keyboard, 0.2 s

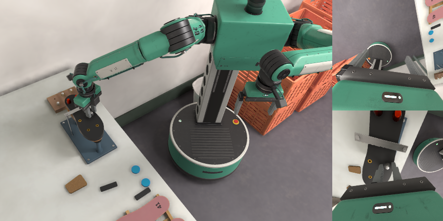R -247 947 761, 0 100 0, 48 0 88, 24. L 357 739 631, 0 100 0, -100 0 -4, 110. Base. Camera 1125, 6 77 64, 100 -7 0

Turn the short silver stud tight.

R> e13 x14
